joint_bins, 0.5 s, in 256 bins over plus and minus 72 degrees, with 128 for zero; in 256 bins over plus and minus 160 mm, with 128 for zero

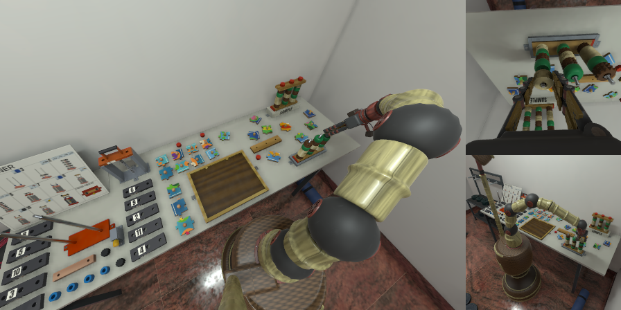R joints 51 12 39 67 29 56 -85, 541 -457 189, 40 14 -91, -31 95 1, 43. Torso joints 88. Base. Head -9 56. Camera 46 175 828, 55 -9 -83, -16 -99 0

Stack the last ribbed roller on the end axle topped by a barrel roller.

128 129 129 128 129 126 127 115 128 128 128 128 128 128
